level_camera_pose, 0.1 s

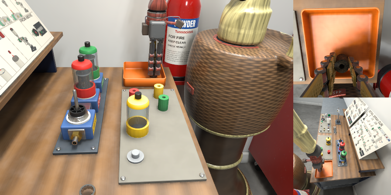R 37 342 757, -1 100 0, -10 0 100, 27. Camera 1242, 2 53 85, 100 -3 0
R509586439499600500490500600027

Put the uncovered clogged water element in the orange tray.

R510587439499600500489500599040
